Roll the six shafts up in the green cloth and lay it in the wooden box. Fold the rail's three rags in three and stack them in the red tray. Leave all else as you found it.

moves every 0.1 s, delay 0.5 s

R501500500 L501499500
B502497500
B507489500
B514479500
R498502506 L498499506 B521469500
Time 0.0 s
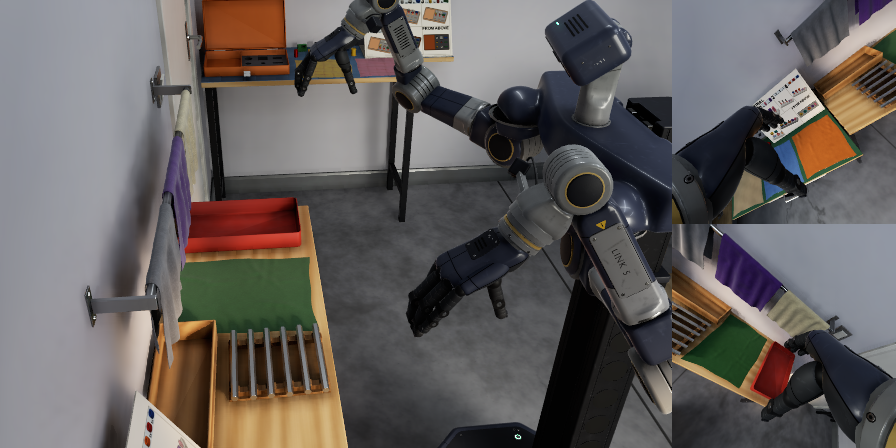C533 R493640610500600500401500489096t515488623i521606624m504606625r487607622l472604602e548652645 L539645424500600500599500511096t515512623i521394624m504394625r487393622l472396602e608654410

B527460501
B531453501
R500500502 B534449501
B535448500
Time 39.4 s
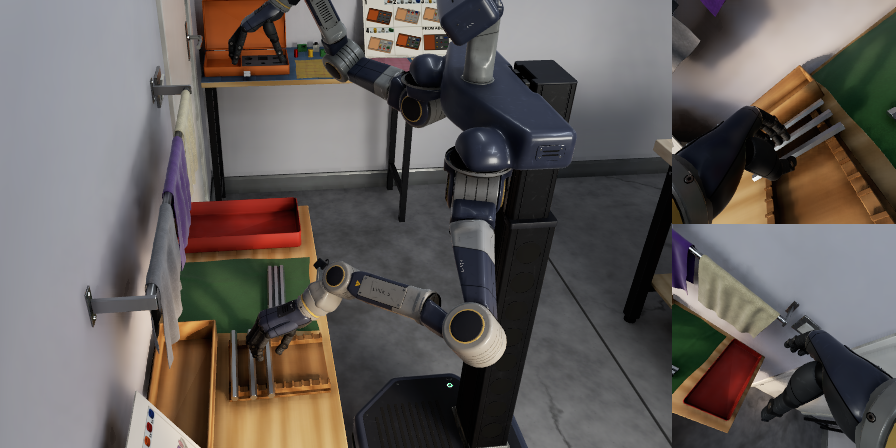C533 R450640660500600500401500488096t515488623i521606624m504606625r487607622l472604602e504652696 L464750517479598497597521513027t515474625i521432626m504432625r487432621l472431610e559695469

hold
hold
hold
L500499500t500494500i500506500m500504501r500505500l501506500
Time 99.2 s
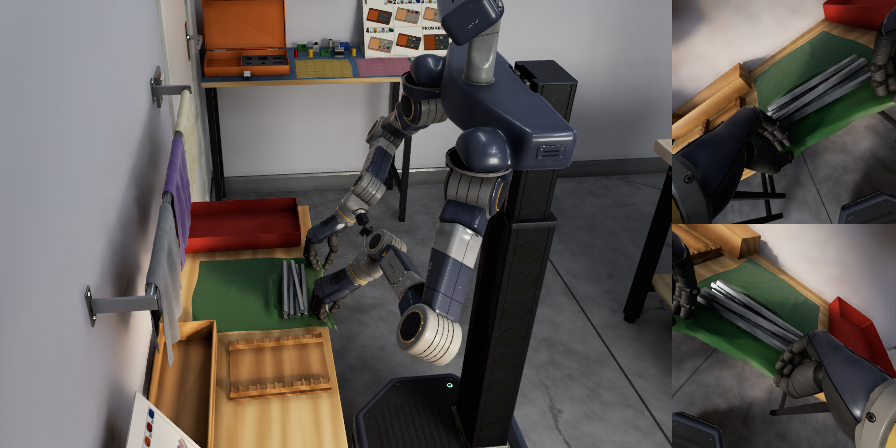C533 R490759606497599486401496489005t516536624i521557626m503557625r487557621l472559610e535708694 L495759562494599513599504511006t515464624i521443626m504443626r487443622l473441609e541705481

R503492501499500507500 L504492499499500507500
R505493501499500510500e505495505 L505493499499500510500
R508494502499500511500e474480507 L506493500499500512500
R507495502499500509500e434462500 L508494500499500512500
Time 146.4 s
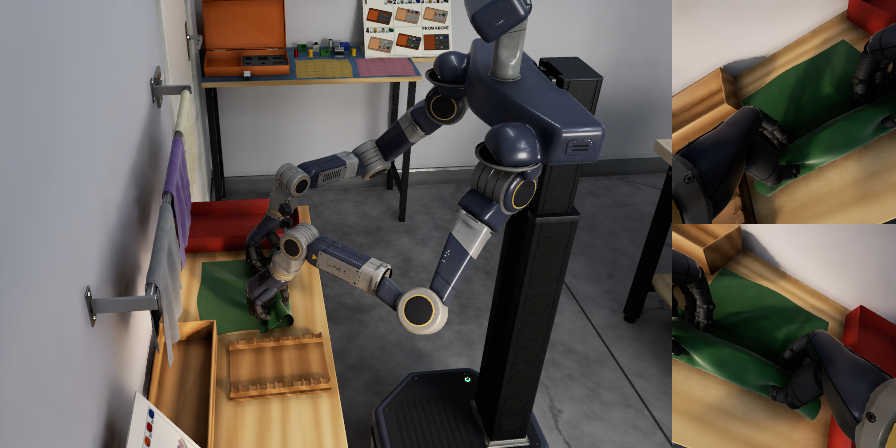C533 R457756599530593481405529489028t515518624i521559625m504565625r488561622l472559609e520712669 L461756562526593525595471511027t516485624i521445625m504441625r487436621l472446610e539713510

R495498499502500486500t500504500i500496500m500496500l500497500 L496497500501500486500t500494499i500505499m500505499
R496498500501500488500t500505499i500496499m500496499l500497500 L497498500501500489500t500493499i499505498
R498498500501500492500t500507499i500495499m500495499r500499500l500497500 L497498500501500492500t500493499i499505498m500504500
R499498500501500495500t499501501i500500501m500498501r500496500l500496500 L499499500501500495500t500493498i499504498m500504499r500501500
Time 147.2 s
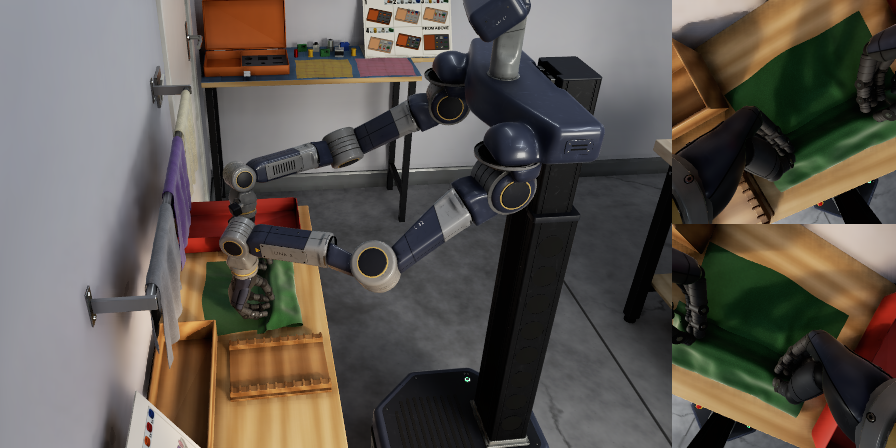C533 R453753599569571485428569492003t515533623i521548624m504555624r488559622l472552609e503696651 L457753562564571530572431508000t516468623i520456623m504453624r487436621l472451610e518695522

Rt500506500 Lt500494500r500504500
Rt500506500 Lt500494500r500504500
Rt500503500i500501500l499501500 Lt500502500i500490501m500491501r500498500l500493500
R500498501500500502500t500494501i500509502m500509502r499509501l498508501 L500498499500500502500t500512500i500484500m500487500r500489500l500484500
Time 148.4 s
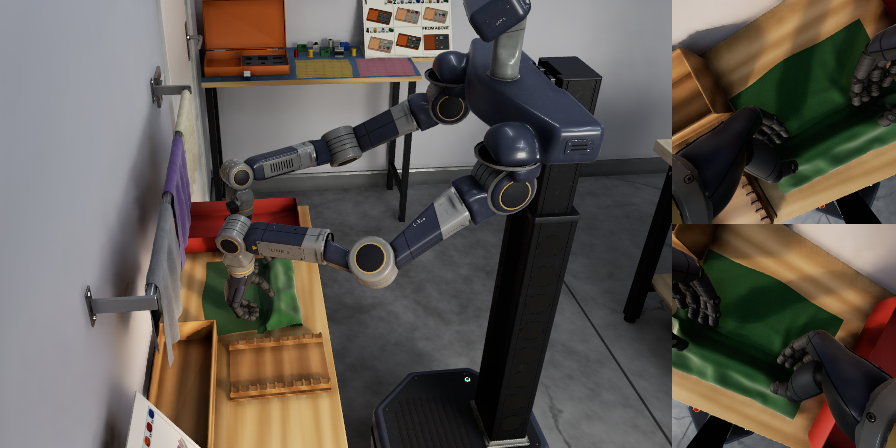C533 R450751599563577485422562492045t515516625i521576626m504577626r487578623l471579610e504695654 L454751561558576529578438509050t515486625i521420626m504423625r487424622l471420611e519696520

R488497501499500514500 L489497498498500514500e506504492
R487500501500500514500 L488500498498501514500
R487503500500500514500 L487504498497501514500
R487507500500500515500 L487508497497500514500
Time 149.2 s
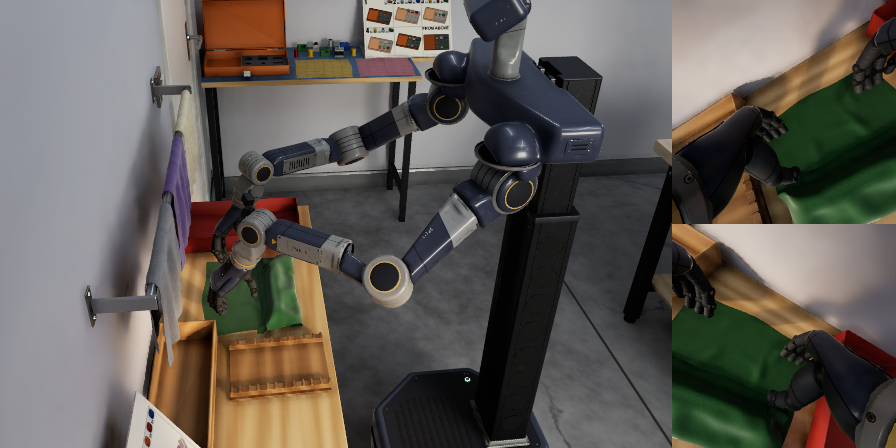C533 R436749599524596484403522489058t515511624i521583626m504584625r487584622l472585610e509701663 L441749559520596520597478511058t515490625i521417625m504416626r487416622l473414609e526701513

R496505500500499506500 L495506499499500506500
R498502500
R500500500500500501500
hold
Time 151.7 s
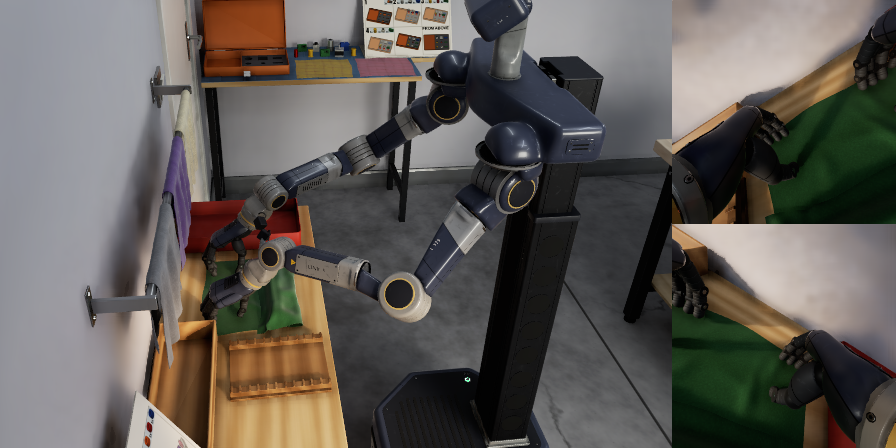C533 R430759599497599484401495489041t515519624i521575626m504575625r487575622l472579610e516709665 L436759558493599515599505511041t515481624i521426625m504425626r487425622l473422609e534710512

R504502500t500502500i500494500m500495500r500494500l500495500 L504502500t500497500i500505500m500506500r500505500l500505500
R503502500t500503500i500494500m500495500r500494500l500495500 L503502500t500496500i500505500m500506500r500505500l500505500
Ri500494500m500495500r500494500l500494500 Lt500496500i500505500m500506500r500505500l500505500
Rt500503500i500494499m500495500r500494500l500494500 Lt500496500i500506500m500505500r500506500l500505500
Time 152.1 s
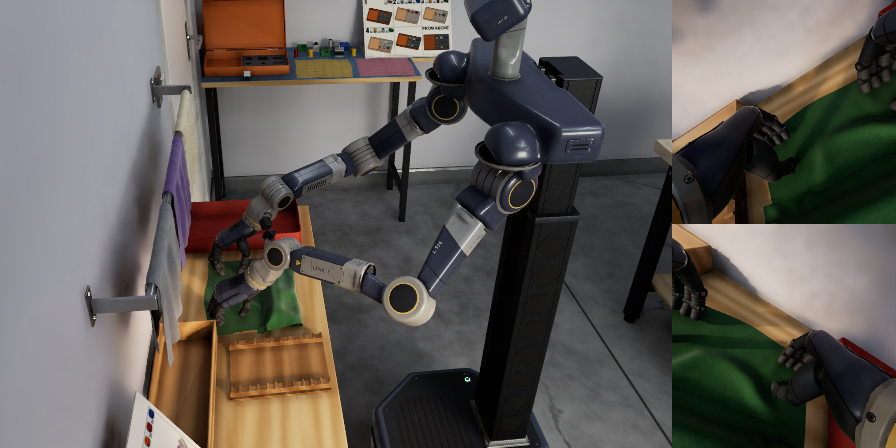C533 R433759600496599484401494489027t515526624i521568626m504569625r487569622l472574610e518711666 L439759558493599515599506511028t515475624i521432625m504432626r487431622l473427609e537711511

Rt500503500i500494499m500495500r500494500l501494500 Lt500496500i500506500m500505500r500506500l500505500
Rt500504500i500495500m500496500r500494500l501494500 Lt500496500i500506500m500505500r500506500l500506500
Rt500504500i500496500m500496500r500494500l500494500 Lt500496500i500506500m500505500r500506500l500506500
Rt500504500i500495500m500496500r500494500l500494500 Lt500496500i500506499m500505500r500506500l500506500
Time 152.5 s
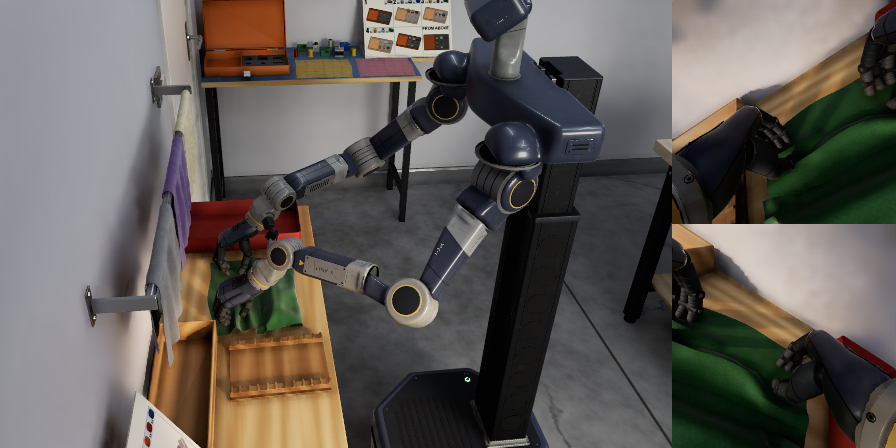C533 R434759600496599484401494489017t515530624i521560626m504562625r487561622l472568610e519711667 L440759558493599515599506511016t515470624i521438626m504440625r487438622l472433609e537712511

Rt500504500i500495499m500496500r500495500l500494500 Lt500495500i500507499m500504500r500506500l500506500
Rt500504500i500495499m500496501l500494500 Lt500495500m500504501r500505500l500506500
Rt499504500m500496501l500494499 Lt500494500l501506500
Rt500505500m500496501l500495499 Lt500493500m500503500
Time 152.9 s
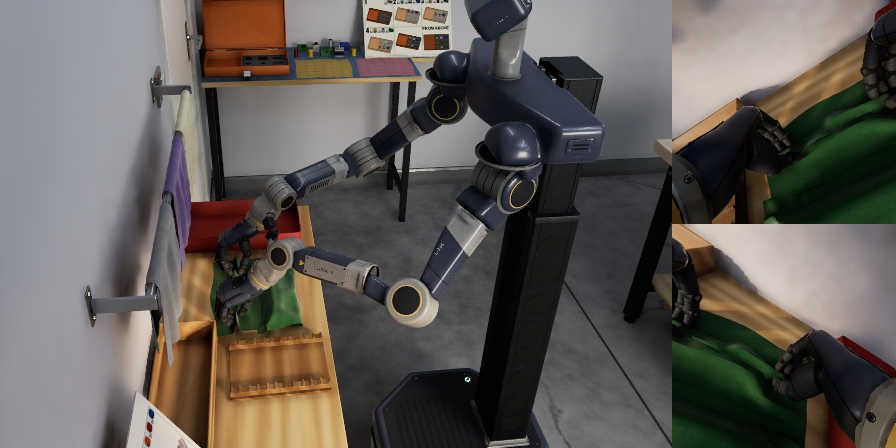C533 R434759600496599484401494489007t515533624i521553625m504557625r487553622l473560610e519711667 L440759558493599515599506511004t515465624i521445626m504446625r487445622l472440609e537712511

Rt500506500m500496500 Lt500492498i499504499m500501499
Rt500507500 Lt501487495i499508497m500503498
Rt500506498i499496498m500499499 Lt501485494i498509496m500504498
Rt501511496i499493497m501497499
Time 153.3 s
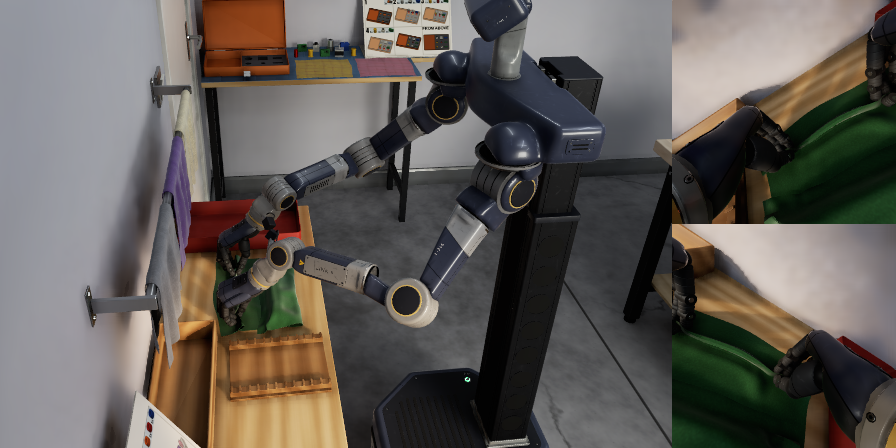C533 R434759600496599484401494489000t515536625i522549625m504551625r487547622l472553610e519711667 L440759558492599515599506511000t515463625i522450626m504451626r487452622l472448610e537712511

Rt501514495i499491497m501496499
hold
hold
hold
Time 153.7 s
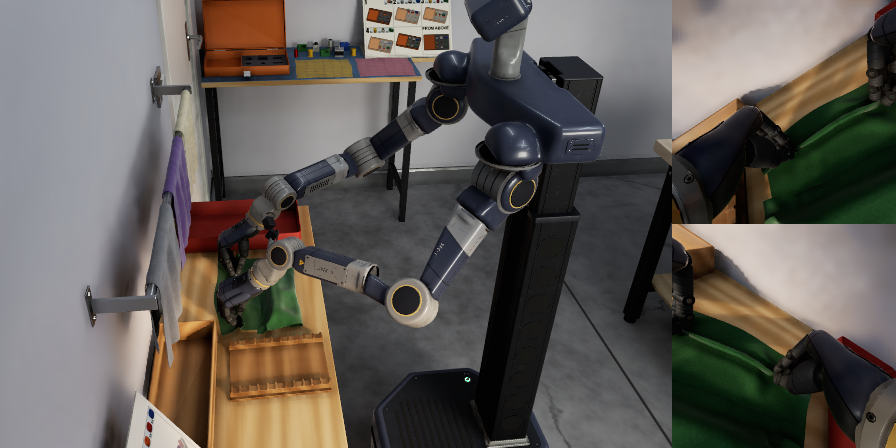C533 R434759600496599484401494489000t515538626i522550626m504548625r487547622l472549609e519711667 L440759558493599515599506511000t515462626i522450625m504452625r487453622l473451610e537712511

Rt502517494i498491496m500496498 L501502499t502481494i500509497m501504499
Rt503527489i497486494m500494497 Lt503472489i499514494m501506497
R503502501t504534483i496482491m501491495 L500501499t504464483i498518491m501508495
R503501501
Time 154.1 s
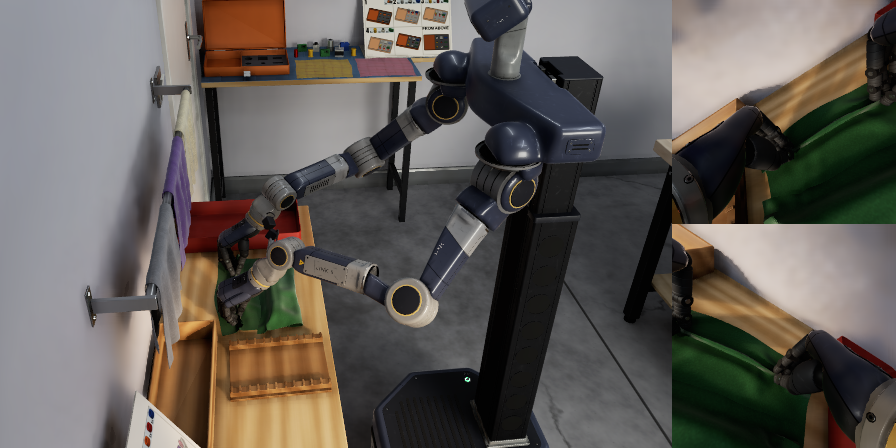C533 R434759600496599484401494489000t515538625i522549625m504547625r487547622l472549609e519711667 L440759559493599515599506511000t514463625i520451625m504453625r487453622l473451610e537712511

R504497501 L502497499
R505492501500500501500t504533484 L504491500500500501500
R507485501499500502500 L507484500500500502500
R510480501499500502500 L510480500500500502500
R512479501500500503500e503500508 L511479501500500503500
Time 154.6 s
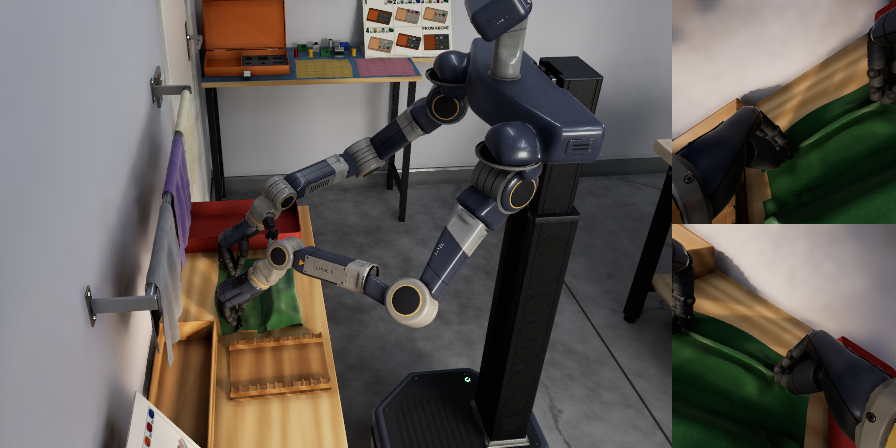C533 R434759600496599484401494489000t514539625i521549625m504547625r487547622l472549609e519711667 L440759558493599515599506511000t515461625i521450626m504453625r487453622l473451610e537712511

R512481501500500503500 L512481501499500503500
R513483502500500504500t502525489i497485493m497492496 L514484501499500504500
R515485502500500504500t502526488i497484493 L515486501500500505500e511504495
R518487502500500505500t502519493i498488495m498494497 L519488502500500505500
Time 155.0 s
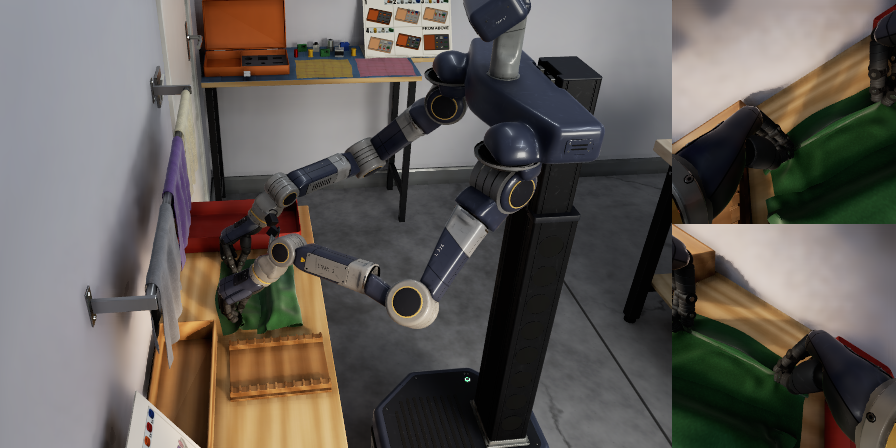C533 R436754600495598483401493489000t516540625i523549625m507548626r487547622l472549609e521712669 L441754558491598515599507511000t515461625i521449626m504453625r487453622l473451610e539712510

R521489502499500506500t502516494i500489495 L521488501499500506500
R521492503499500507500t503518493i500488495 L521492502499500506500t504466483
R520494502500500507500t503521492i499487495m501494497 L519494502499500506500
R512497501t502520492i498489495 L512497501
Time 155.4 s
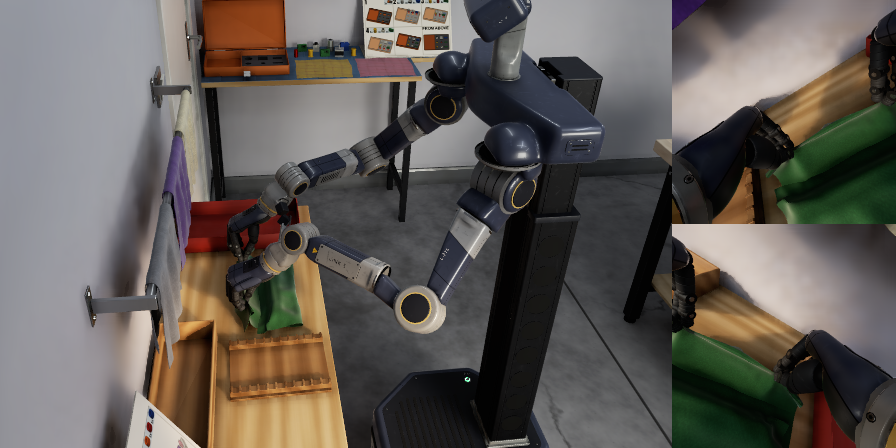C533 R440747601490598483401488489000t515540625i522550625m506548626r487547622l472549609e523713672 L446747559487598514599512511000t515461625i521449626m504453625r487453622l473451610e542714508

Rt502517494i498491497m501496498 L505499500500500501500
R500500500500499500500t502517494i499490496
Rt503518493i500488495m501495497
Rt502517494i499489496
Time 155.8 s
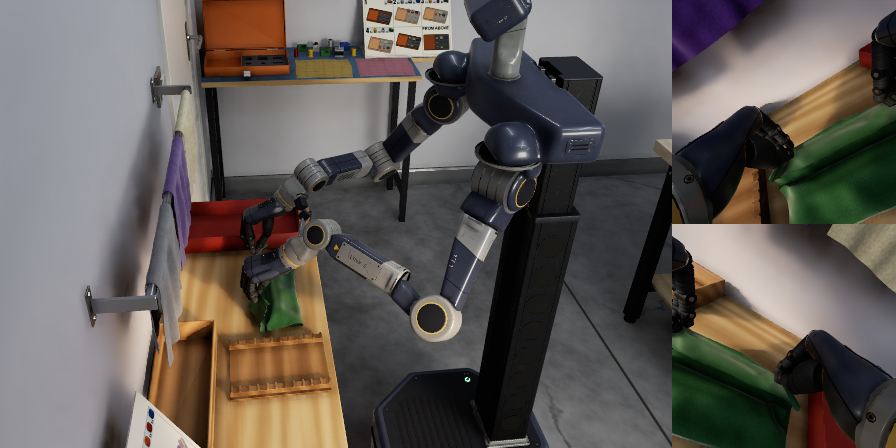C533 R448743602481597482403479489000t515539625i521548625m503548626r487547622l472549609e532718674 L454742560478597513597521511000t515461625i521449626m504453625r487453622l473451610e550719508

hold
hold
hold
hold
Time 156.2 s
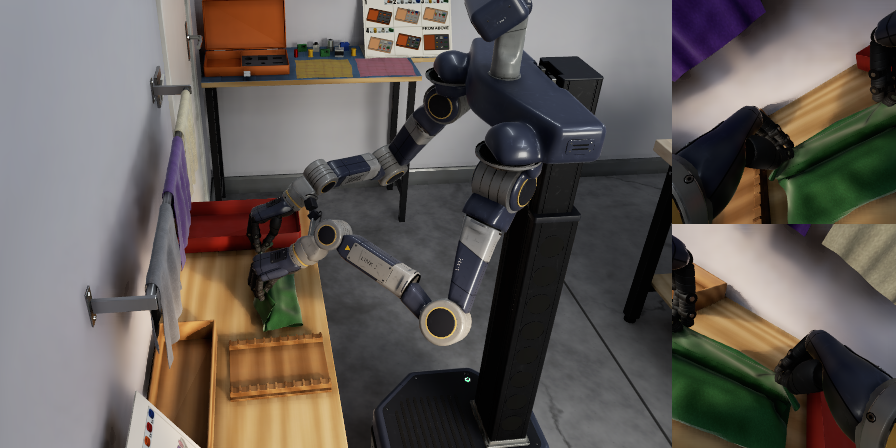C533 R451742602478596482404476489000t515540625i521550625m504548626r487547622l472549609e536720674 L456742560475596513596524511000t515461625i521449626m504453625r487453622l473451610e554721508

R509501501500500503500 L509501500500500504500
R517502502499500507500e526513500 L517502501499500507500e526513505
R521503503499501509500t503518493i500488495e535516498 L521502502499500509500e532515508
R520503503499500509500t502517494i500489496 L520504502499500509500
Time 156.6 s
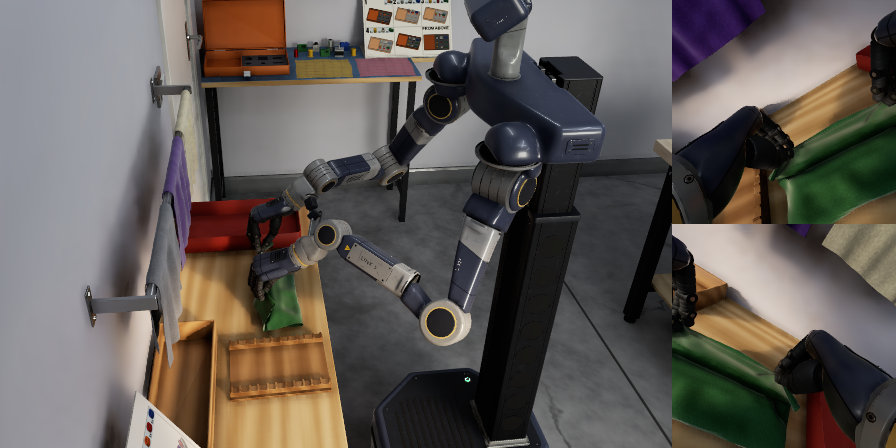C533 R451742602478596482404476489000t514540625i520550625m504548626r487547622l472549609e536720674 L456742560475596513596524511000t515461625i521449626m504453625r487453622l473451610e554721508

R519505503500500508500t502520492i499488495 L519506501499500508500
R518506502500500508500t501517494i498490496 L518506501499500508500
R519506502499500508500 L518505501499500508500e533505507
R520506502499500508500t502521492i498489495 L520506502499500508500e523496489
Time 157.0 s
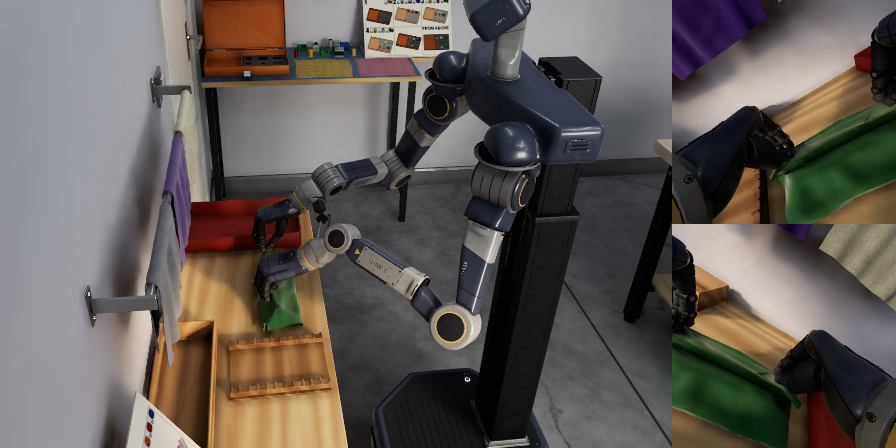C533 R456743603470593481406468490000t515539625i521549625m504548626r487547622l472549609e546725674 L462743561467593512594532511000t515461625i521449626m504453625r487453622l473451610e564726511

R520507502499500508500t501517494i498491496 L521508501499500508500
R519509502500500507500t502520492i497489495e510491523 L520509501499500507500
R516508502500500505500t501518493i496489496e504492520 L516508502500500505500
R511505501500500503500t501517494i498490496e501494514 L511505501500500503500e504494488
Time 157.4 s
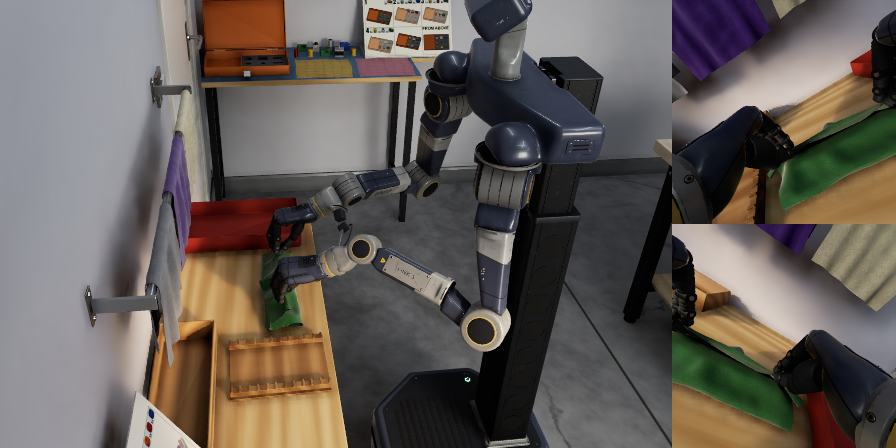C533 R464745603458589479411456490000t515539625i522549625m504548625r487547622l472549609e564730670 L469745562455589511589544510000t515460625i521449626m504453625r487453622l473451610e580730517

R506503501t502520492i498488495 L506502501
R503501501500500500500t502517494i499490496 L503501500
hold
hold
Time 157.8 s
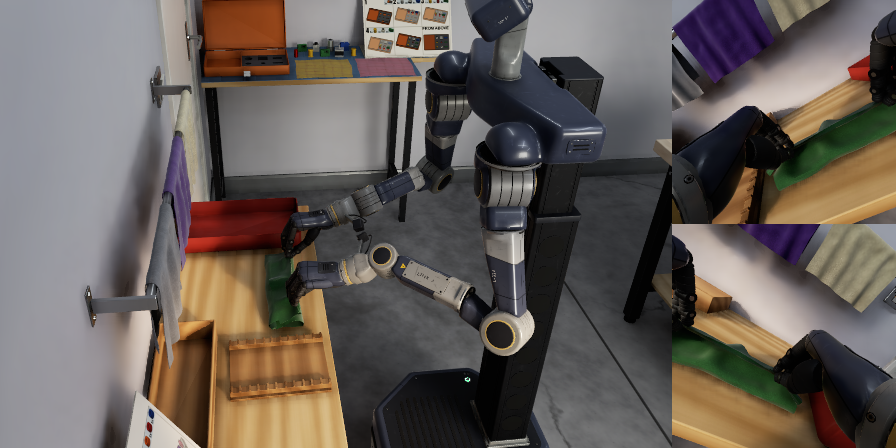C533 R471748604449583479416446490000t515540625i521550625m504547625r487547622l472549609e569727678 L476748562445583509584554510000t515460625i521449626m504453625r487453622l473451610e588728511

hold
R501500500 L502500500
R502501500500500499500t501510496i499497499m500502500r500505501l499506502e495498504 L503500500500500499500t503476489i498512495m500501498r499494501l498495501e496497494
R503501500500500498500t500493499i500514502m500514501r499516501l497516503 L503501500500500498500t501500497i500492500m500489500r499484501l497485502
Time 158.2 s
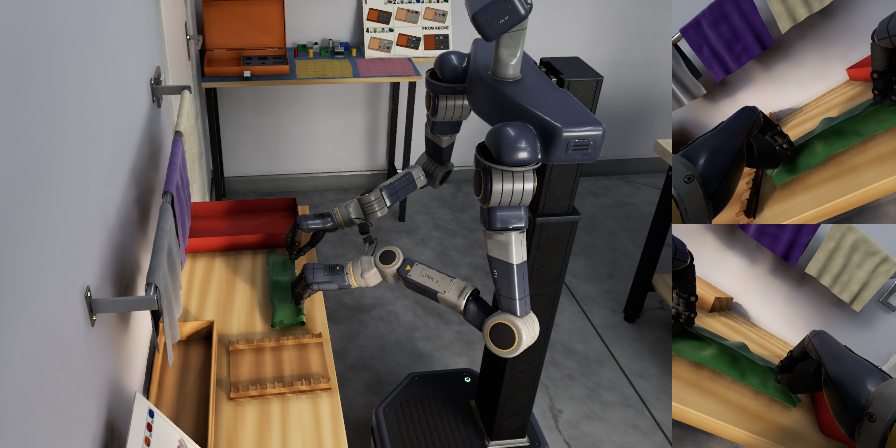C533 R472749604448583478417446491000t515539625i521549625m504547625r487547622l472549609e569726680 L478749563445583509583554510000t515460625i521449626m504453625r487453622l473451610e588726509

R502500501500500497500t500477500i500525501m500531502r500525501l499528501 L502500500500500497500t500521500i500479501m500472502r498472500l498474501
R500497501501500494500t500474500i500528499m500523500r500523500l502524499 L500497500501500494500t500528501i501477500m500475502r501478500l500475499
R499494499501500492500t500482500r501513499l503515498 L499493500501501492500t499524501i500484499m500485500r502489499l502484498
R498490498500500489500m500506498r501508498l502507498 L497490500501501489500t500510500i500490499m500491499r502492499l502492498
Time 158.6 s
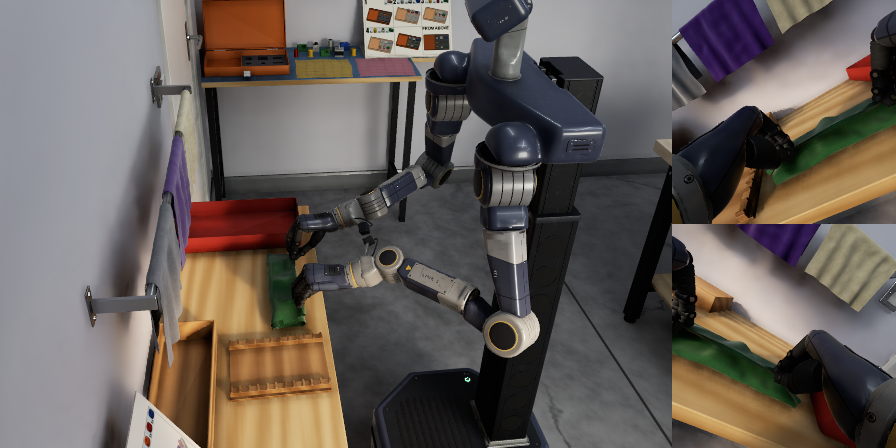C533 R473749604449583478416446491000t515539625i521549625m504548625r487548622l472550609e569726681 L478749563445583509584554510000t515460625i521448626m504452625r487452622l472450610e587726508

R497487498500500486500i500503500r500505499 L496488500502500486500t500502499
R496489498501499485500 L496489501503500485500
R496493498501499485500l500501500 L496492501502500485500
R494497498500500485500 L494496501502500485500
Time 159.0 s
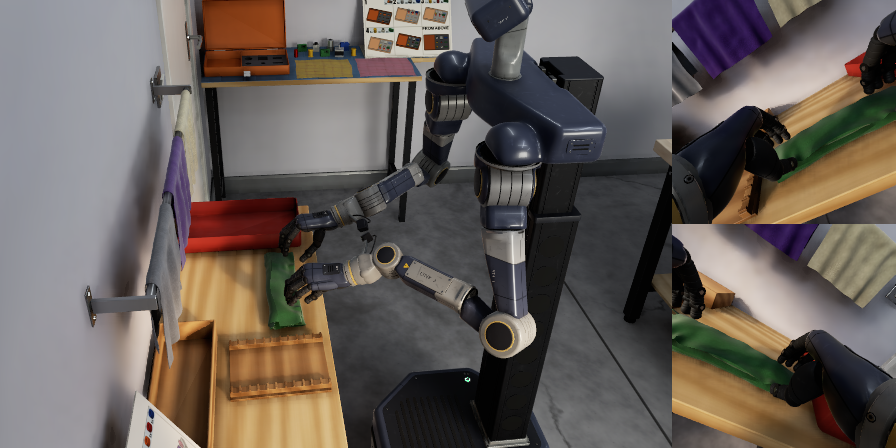C533 R473748605456587479412453490045t515516625i521576625m504574626r487575623l472578610e566726681 L478748563452587511588547510043t515483625i521426626m504426626r487426623l471422610e585726507

R492499498500500485500 L491499500503500486500
R489500498500500485500 L488500500503500485500
R487500497500500485500 L487501500503500485500
R487500497500500485500 L487501500503500486500
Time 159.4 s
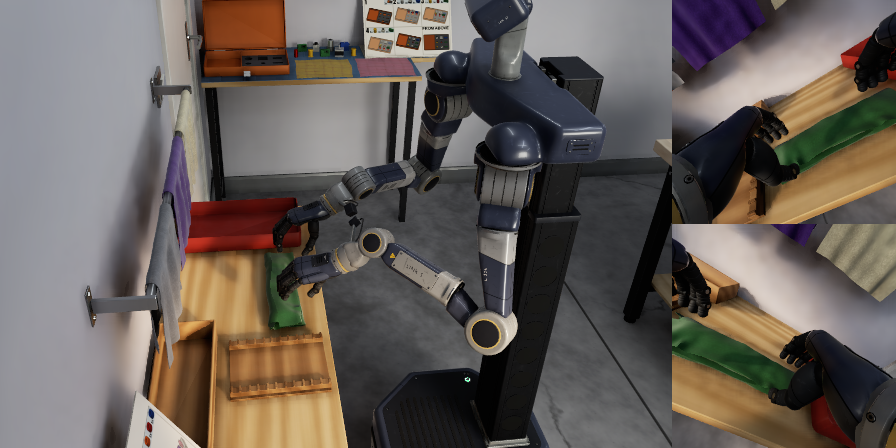C533 R472744604477595480404474489050t515514624i521580625m504579625r487579622l472582609e558728674 L477744563473595514596526511050t515485624i521421626m504420625r488420622l472418609e576729513

R489500497500500487500 L488500500503500487500
R492500498500500491500 L492500500502500491500
R495500499500500494500 L495500500501500494500
R498500499
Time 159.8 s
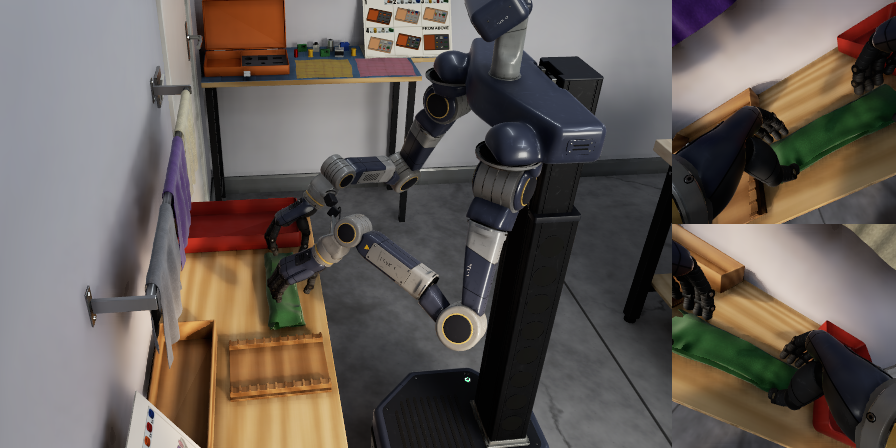C533 R468745602500598481401498489050t515514625i521579625m504579625r487580622l472582609e541723673 L473745563496598519599502511050t515485624i521421626m504420625r488420622l472418609e559723510

R500500500
hold
hold
R501502500500500499500 L501502501500500499500
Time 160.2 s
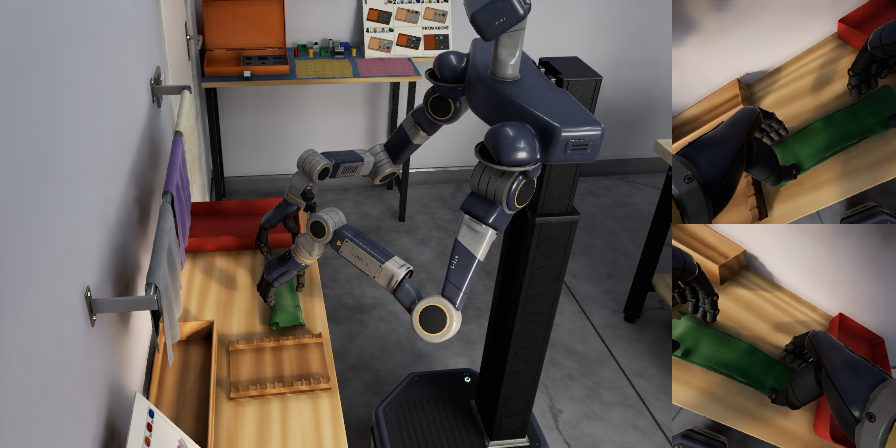C533 R464745601515597481402513488050t515514625i521579625m504579625r487580622l472582609e530718672 L469745563511597522598487511050t515485624i521421626m504420625r488420622l472418609e548718508

R500504499 L501505501
R500507499500500499500 L501507501500500499500
R501508499500500498500 L502508501500500498500
R501507499 L502507501
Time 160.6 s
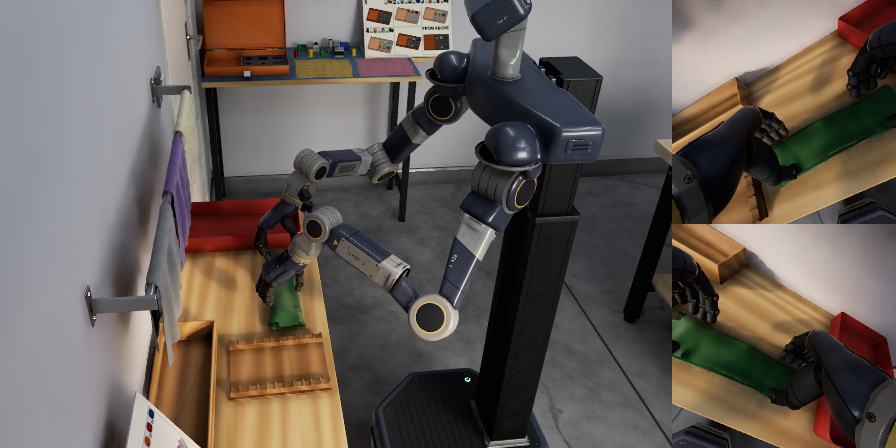C533 R464745601516597481402514488050t515514625i521579625m504579625r487580622l472582609e530718672 L469745563511597522598486511050t515485624i521421626m504420625r488420622l472418609e548718508

R501505499500501499500 L503506501501500499500
R504503500 L506503501
R507500501 L508500501
R509499501 L509498501
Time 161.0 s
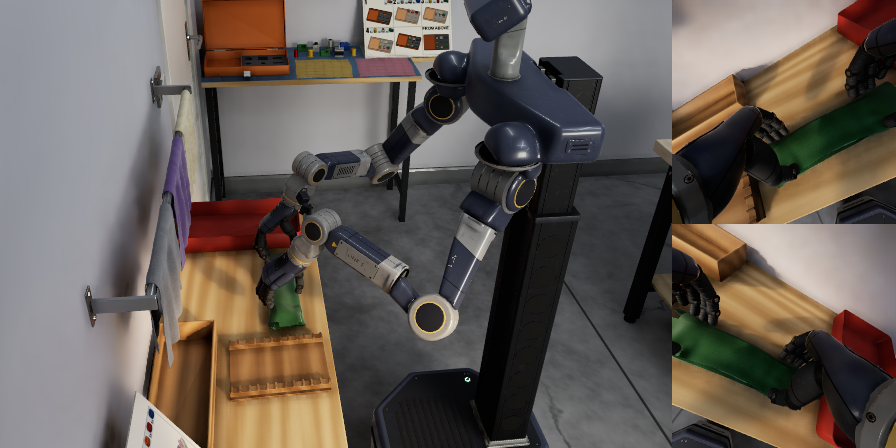C533 R464748601518597481402516488050t515514625i521579625m504579625r487580622l472582609e530718671 L469748564514597522598484511050t515485624i521421626m504420625r488420622l472418609e548718509

R509499501 L508499501
L505500500
R502500500
L501499500
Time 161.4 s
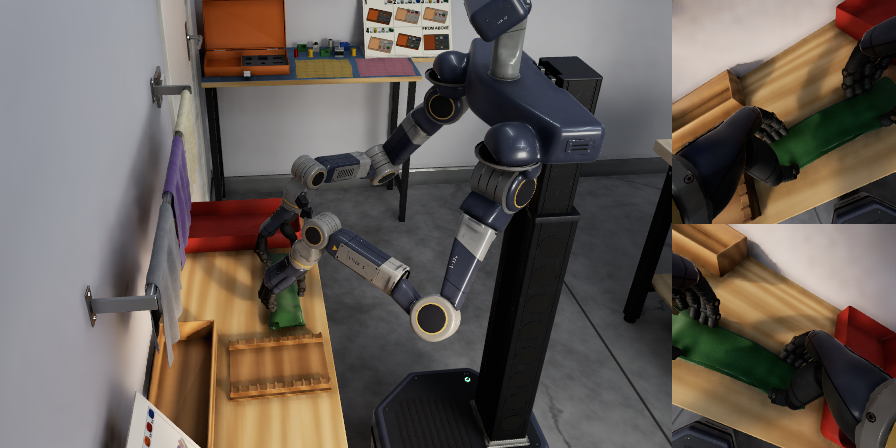C533 R465750601519596481402517489050t515514625i521579625m504579625r487580622l472582609e531719671 L471750564515596523598483511050t515485624i521421626m504420625r488420622l472418609e550720510

hold
hold
R503501500 L503502500
R504504501 L504504500e502500498
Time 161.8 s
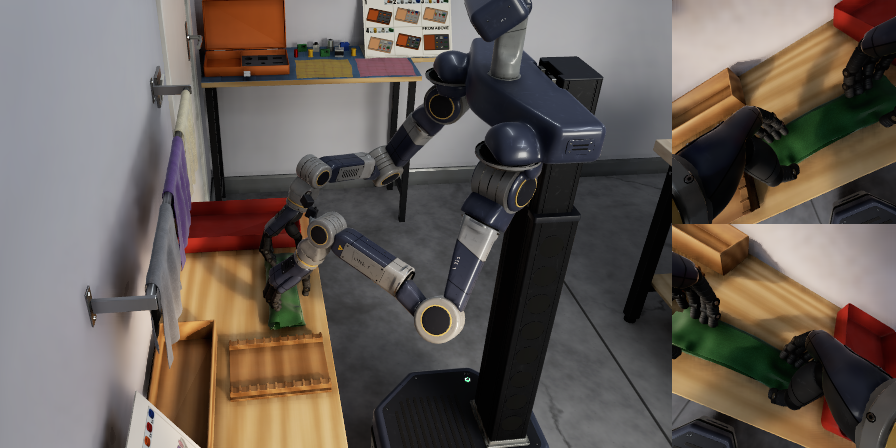C533 R467750601519596481402517489050t515514625i521579625m504579625r487580622l472582609e532720671 L473750564514596523598483511050t515485624i521421626m504420625r488420622l472418609e552720510

R506504501 L506504501
R508502501e504501503 L509502501
R511502501 L511502501
R512501501 L511502501m500501500
R510500500 L510501501
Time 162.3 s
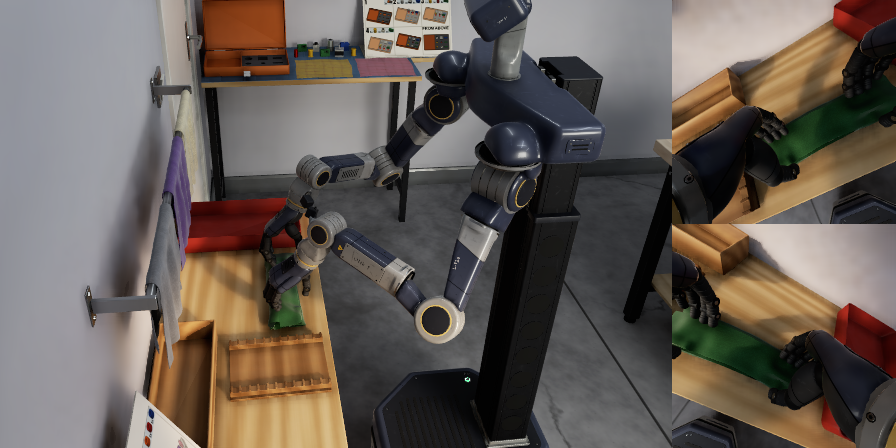C533 R468750601519596481402517489050t515514625i521579625m504579625r487580622l472582609e533720671 L474750564515596523598483511050t515485624i521421626m504420625r488420622l472418609e552721510

R507500501 L508500500
L504499500
R502500500
hold
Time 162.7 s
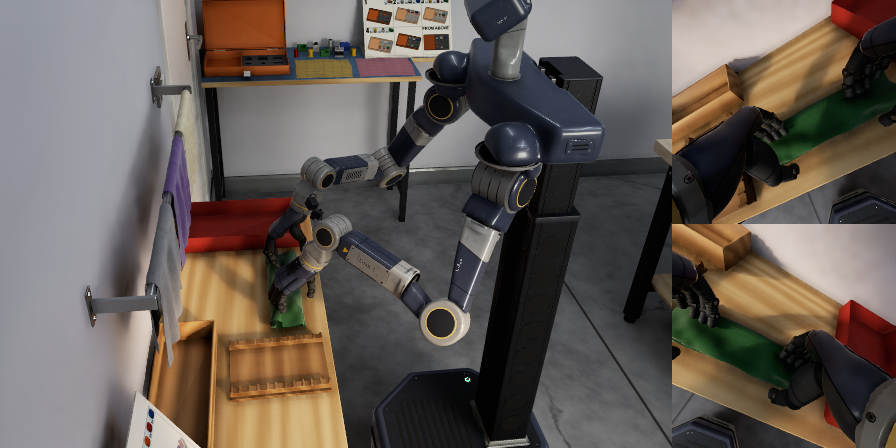C533 R471752601519596481402517489050t515514625i521579625m504579625r487580622l472582609e537722672 L477752565514596523598483511050t515485624i521421626m504420625r488420622l472418609e556722510

hold
L495497500
L489494499
L487496499
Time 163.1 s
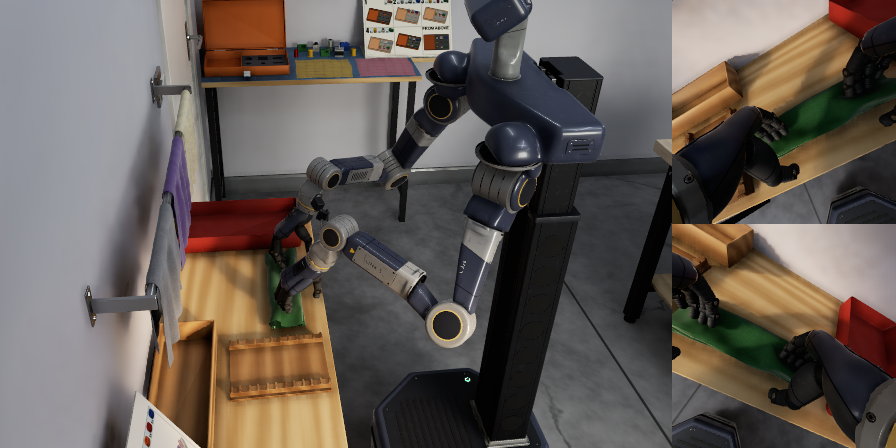C533 R474752602519596481402517489050t515514625i521579625m504579625r487580622l472582609e538723672 L480752565514596523598483511050t515486624i521421626m504421625r488420622l472418609e557723510

L487500499
L492503499
L499504499
L502504500m500499500
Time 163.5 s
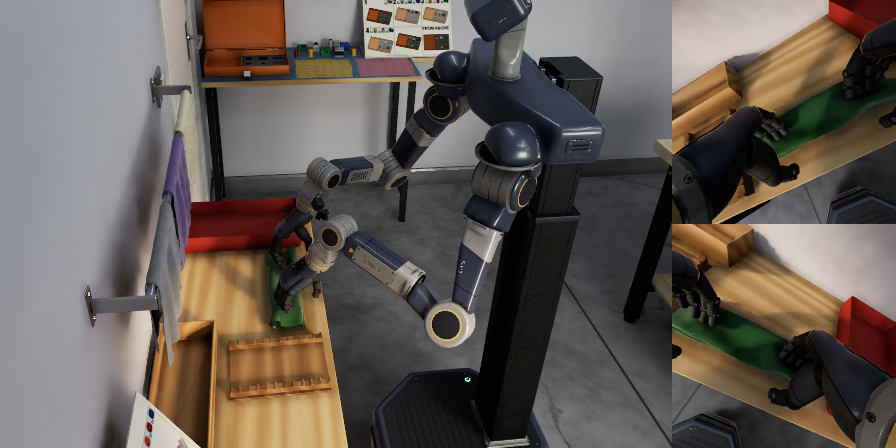C533 R474752601519596481402517489050t515514625i521579625m504579625r487580622l472582609e538723672 L478751565515596523598483511050t515486624i521421626m504421625r488420622l472418609e555722510

L503504500r499499500
L504504500
L506504501m500497501
L510504501
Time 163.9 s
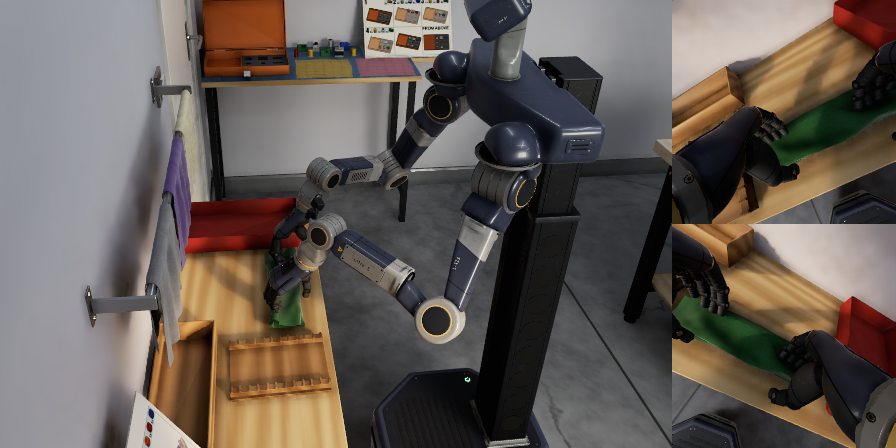C533 R474752602519596481402517489050t515514625i521579625m504579625r487580622l472582609e538723672 L473751564515596523598483511049t515486624i521421626m504422625r488421622l472418609e552721510

L512503501
L510501501
L508500501e502500498
L505500500
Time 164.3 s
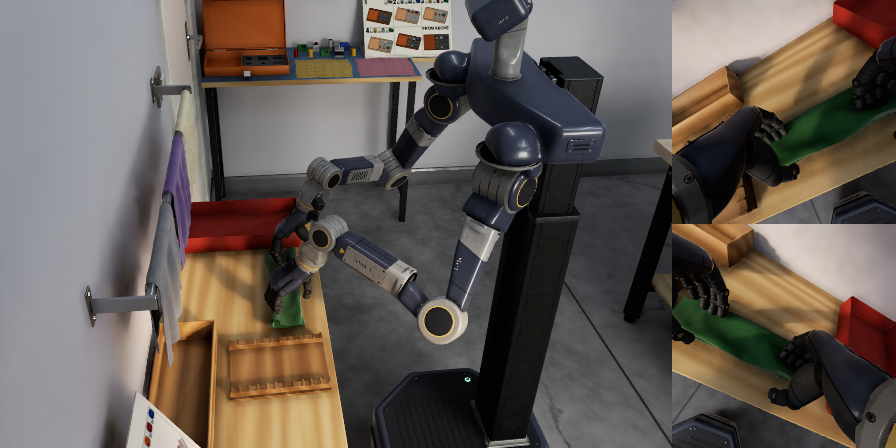C533 R474752602519596481402517489050t515514625i521579625m504579625r487580622l472582609e538723672 L474752565514596523598483511049t515486624i521421626m504422625r488421621l472418609e554722510

Lm500501500
hold
hold
R506502501 L506500501
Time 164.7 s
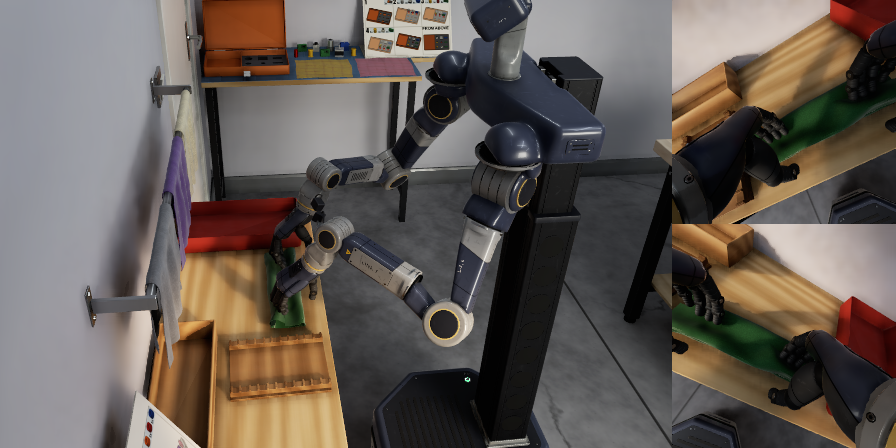C533 R474752601519596481402517489050t515514625i521579625m504579625r487580622l472582609e538723672 L477753565514596523598483511051t515486624i521421626m504420626r487420622l472418609e556723511

R511505501 L511500501
R513504501 L514500501
R512501501500499501500 L513500501499500501500
R511501502500500502500 L512501501499500502500
R512501501500500503500 L511502501500500503500
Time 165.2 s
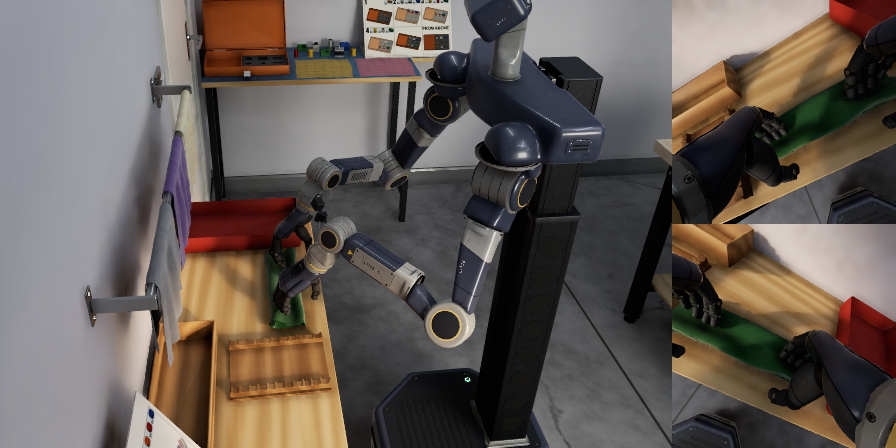C533 R474752602519596481402517489050t515514625i521580625m504579625r487580622l472582609e539723672 L479753565515596523598483511050t515486624i521421626m504420626r487420622l472418609e558724510

R512503501500500504500 L511503500500500504500
R511504501499500505500 L512504501499500505500m500500499
R510505501499500506500e527507495 L511505501499500505500
R510505501500500506500e526506495 L510505501499500506500
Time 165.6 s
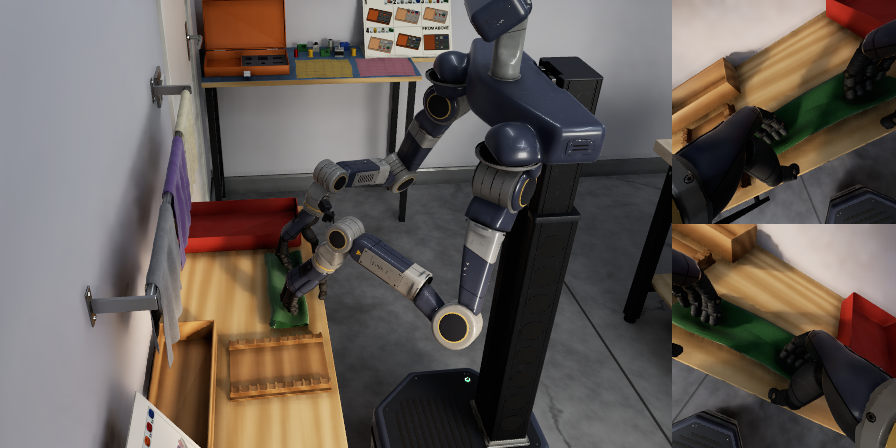C533 R478753602518596481402516489050t515514625i521579625m504579625r487580622l472582609e543725672 L483753566514596523598483511050t515486624i521421626m504420626r487420622l472418609e562725512

R509505501500500505500e524505495 L509505501500500506500e524505509
R508505500500500504500e520503498 L508505501500500505500e518502504
R507504500500500504500e513499504 L507504501500500503500e512499498
R508503501500500503500e508497510 L508503501500500502500e508497492
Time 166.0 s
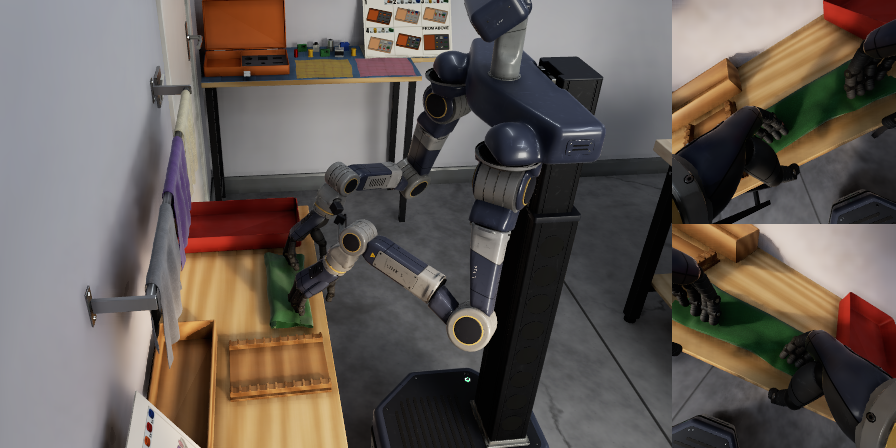C533 R483755603512597480401509489050t515514625i521579625m504579625r487580622l472582609e557730669 L488755566507597522599490511050t515486624i521421626m504421625r487420622l472418609e574730517

R510502501e504496513 L510502500e506496487
R513501501e502495514 L513501501e504495486
R513500501e502495512 L513500501e503495488
R511500501e502496510 L511500501e503496491
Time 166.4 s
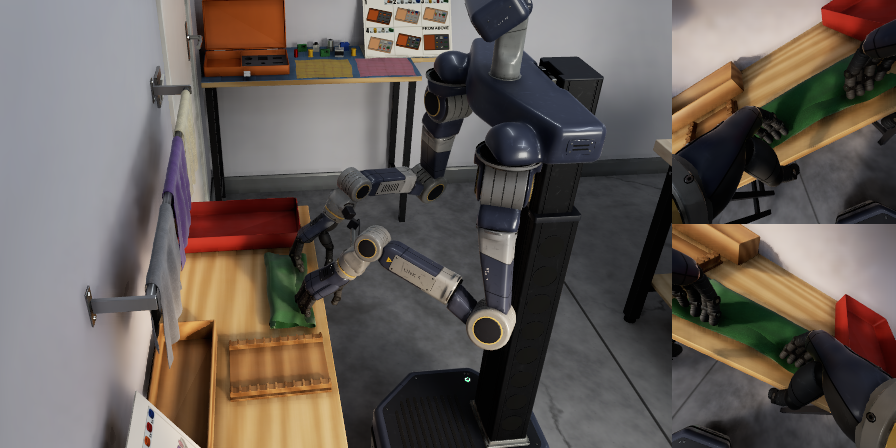C533 R486757603504598480401502489050t515514625i521579625m504579625r487580622l472582609e565731669 L491757567499598521599498511050t515486624i521421626m504420625r487420622l472418609e583731519

R506499501e501498505 Le501498495
Re500500501 L502500500
R501500500 L501500500
hold
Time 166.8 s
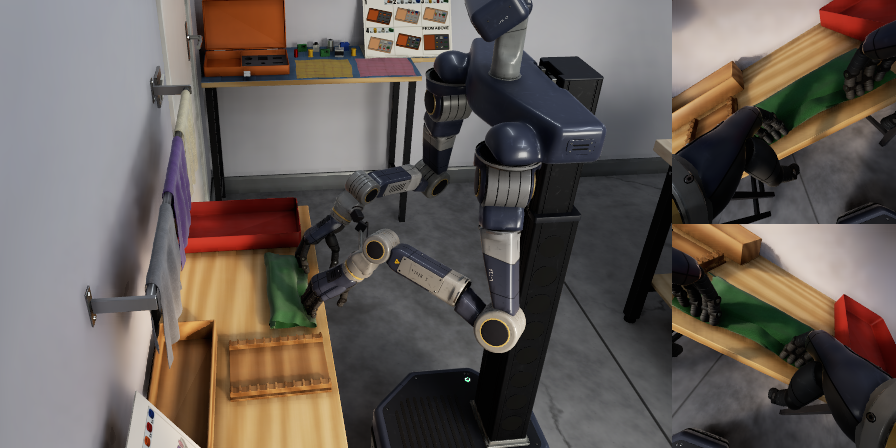C533 R490758603502598480401500489050t515514625i521579625m504579625r487580622l472582609e566729674 L495758567498598521599500511050t515486624i521421626m504420625r487420622l472418609e584729515

R501499500 L501499500500500501500
R499496500499500502500 L500496500500500502500
R498493499499500503500 L498493500499500503500
R496492500500500504500 L495492500499500504500
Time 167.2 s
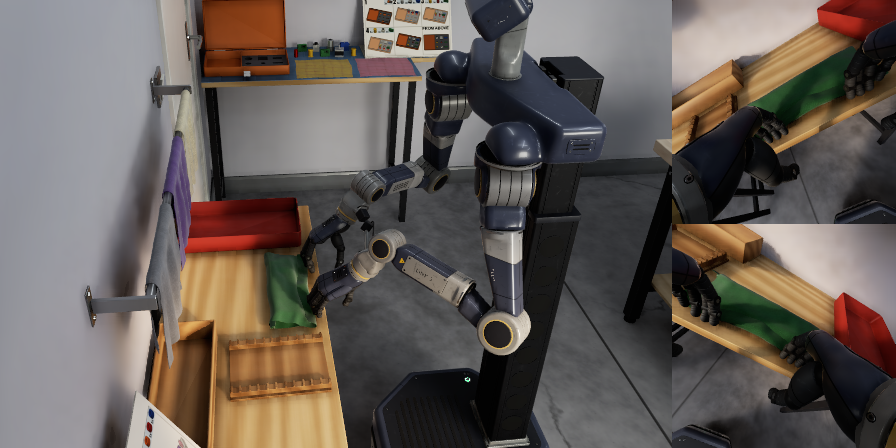C533 R492758604502598480401500489050t515514625i521579625m504579625r487580622l472582609e566728676 L497758567498598521599500511050t515486624i521421626m504420625r487420622l472418609e585728512

R493493500500500505500 L493493500500500505500
R490496499499500506500 L491496499500500506500
R489499498499500506500 L489499498499500506500
R490501499500500505500 L489500499499500505500
